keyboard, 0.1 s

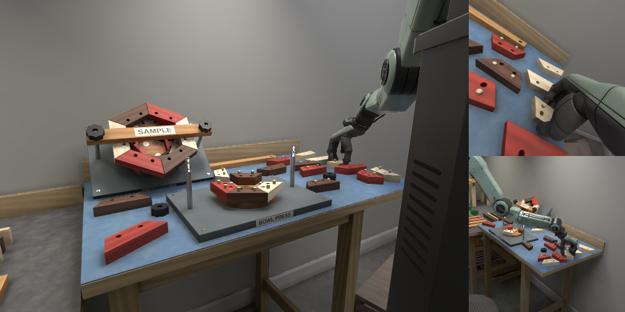R 423 257 1025, 0 100 0, -29 0 96, 37, tips 20 28 148, 31 84 150, 8 84 150, -13 48 77. Base. Camera 281, 0 22 98, 100 1 0

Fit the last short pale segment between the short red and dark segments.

> a1 r12 s2 x16 thumb 0 1 -1 index 0 -2 -1 middle 0 -2 -1 ring 0 0 -3
